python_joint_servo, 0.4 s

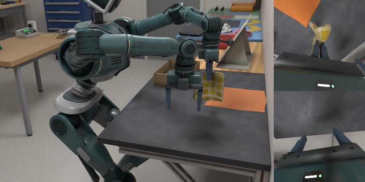R joints 124 48 -123 97 -69 82 122, 477 -270 911, 0 -1 -100, 99 14 0, 91. L joints 113 0 -108 59 119 -87 75, 522 -30 944, 0 0 -100, 33 -95 0, 5. Torso joints 267. Base. Camera 687 -1214 1358, -35 86 -37, 93 36 -4
right.servo_j([2.163, 0.842, -2.145, 1.689, -1.206, 1.428, 2.137])
right.gripper.move(0.091)
left.servo_j([1.965, -0.008, -1.877, 1.035, 2.069, -1.525, 1.301])
left.gripper.move(0.005)
torso.move(0.267)
base.move(0.000, 0.000, 0.000)

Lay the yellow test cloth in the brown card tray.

left.servo_j([1.965, -0.006, -1.876, 1.037, 2.069, -1.524, 1.301])
left.gripper.move(0.006)
base.move(0.000, 0.068, -0.001)
